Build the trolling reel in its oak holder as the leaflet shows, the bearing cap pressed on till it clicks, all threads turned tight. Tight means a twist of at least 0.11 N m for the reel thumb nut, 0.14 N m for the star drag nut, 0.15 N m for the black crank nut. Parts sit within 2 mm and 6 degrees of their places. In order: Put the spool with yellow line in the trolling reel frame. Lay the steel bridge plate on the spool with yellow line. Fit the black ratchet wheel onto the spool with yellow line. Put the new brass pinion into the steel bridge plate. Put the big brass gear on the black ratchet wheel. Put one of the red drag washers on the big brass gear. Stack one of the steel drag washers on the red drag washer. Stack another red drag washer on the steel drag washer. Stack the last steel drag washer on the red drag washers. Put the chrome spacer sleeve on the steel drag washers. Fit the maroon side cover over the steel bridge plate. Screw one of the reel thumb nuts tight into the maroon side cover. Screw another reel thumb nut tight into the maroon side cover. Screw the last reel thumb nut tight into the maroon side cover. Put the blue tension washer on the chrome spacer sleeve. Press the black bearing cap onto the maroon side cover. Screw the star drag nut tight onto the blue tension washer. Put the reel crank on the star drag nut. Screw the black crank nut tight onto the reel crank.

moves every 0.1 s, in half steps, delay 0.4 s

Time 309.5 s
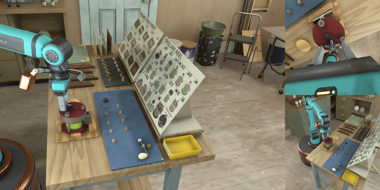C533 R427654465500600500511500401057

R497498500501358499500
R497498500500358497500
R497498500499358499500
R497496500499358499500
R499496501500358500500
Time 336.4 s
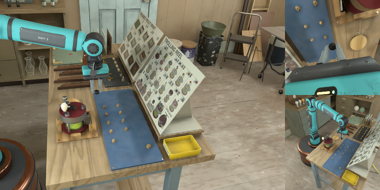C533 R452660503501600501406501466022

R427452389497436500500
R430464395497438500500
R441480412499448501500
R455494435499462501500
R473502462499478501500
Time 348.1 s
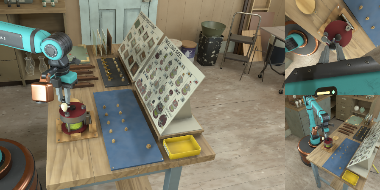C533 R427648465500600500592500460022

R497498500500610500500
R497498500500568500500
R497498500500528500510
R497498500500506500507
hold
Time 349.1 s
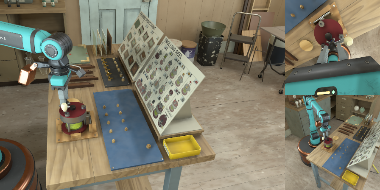C533 R427649465500600500499500400029

R496496501500358500500
R496496501500358500500
R497498500500358500500
R497498500499358499500
R497498500500356497500
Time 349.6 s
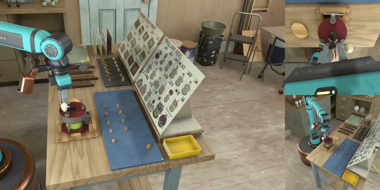C533 R427648465500600500557500418029

R497496500500356497500
R497496500501356499500
R497496500500358500500
R497498500500358500500
R497498500500358500500
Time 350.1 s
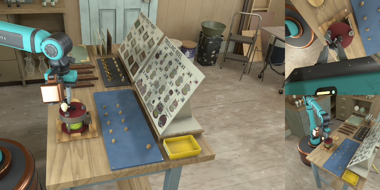C533 R427648465500600500600500508029

R497498500501358499500
R497498500501358499500
R497498500501356499500
R497496500501356499500
R497496500500356500500
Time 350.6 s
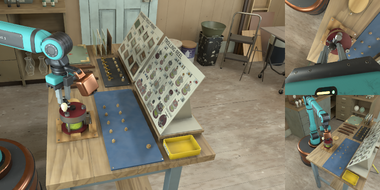C533 R427648465499600500543501590029

R497496500500358500500
R497498500500358500500
R499498501500358500500
R497498500501358501500
R497498500501356501500
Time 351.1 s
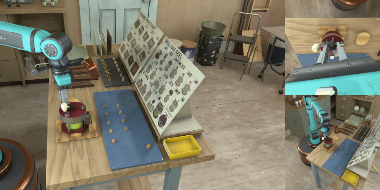C533 R427648465500600500443500582029

R497498500501356501497
R499498501500356500500
R499498501500382500500
R497498500500428500500
R497498500500470500500
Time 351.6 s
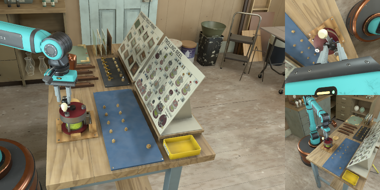C533 R427648465500600500400500491027

hold
hold
hold
hold
hold
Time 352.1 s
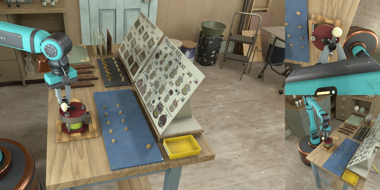C533 R427648465500600500425500434026

R497498500500500500474
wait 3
R497498500500526500500
R497498500500570500500
R497498500500612500500
R496498501500634500500
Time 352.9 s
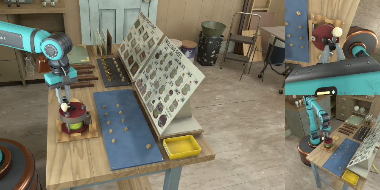C533 R427648465500600500425500434022

R497498500500642500500
R497498500500642500500
R497498500500644500500
R497498500500642500500
R497498500500644500500
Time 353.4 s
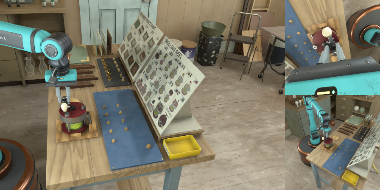C533 R427648465500600500401500490022

R497498500500642500500
R497498500500644500500
R497498500500642500500
R497498500500644500500
R497498500500642500500
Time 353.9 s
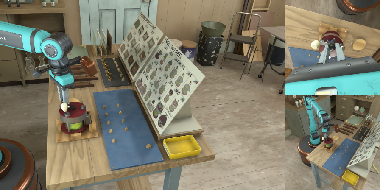C533 R427648465500600500441500581022

R497498500500644500500
R497498500500642500500
R497498500500644500500
R497498500500642500500
R497498500500642500500
